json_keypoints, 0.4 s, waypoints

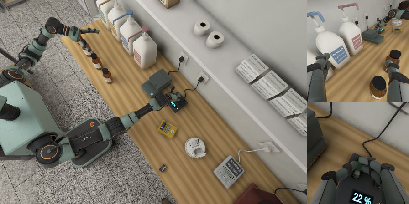R 853 -312 44, 71 1 -71, 35 -88 34, 5, tips 0 -9 144, 12 11 144, -12 14 146. L 578 271 236, 67 -60 -44, -73 -65 -22, 126, tips 0 75 145, 12 -74 147, -12 -74 147. Camera 418 -502 1054, 25 23 -94, 79 -61 6
{"right": {"points": [767.8, -312.7, 129.1, 848.6, -300.9, 40.3, 857.0, -322.4, 48.6], "thumb": [0.0, -9.3, 143.6], "index": [11.5, 10.5, 143.8], "middle": [-11.5, 14.3, 145.6]}, "left": {"points": [498.2, 343.6, 288.4, 525.2, 224.1, 219.7, 631.7, 318.8, 252.1], "thumb": [0.0, 75.1, 145.4], "index": [11.5, -74.1, 146.5], "middle": [-11.5, -74.1, 146.5]}}

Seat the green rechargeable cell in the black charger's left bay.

{"right": {"points": [768.6, -312.3, 129.4, 849.8, -302.5, 41.0, 856.7, -320.0, 47.7], "thumb": [0.0, -5.9, 142.3], "index": [11.5, 10.4, 144.0], "middle": [-9.5, 6.9, 143.1]}, "left": {"points": [499.2, 343.5, 287.8, 526.1, 224.0, 219.1, 632.5, 318.7, 251.4]}}
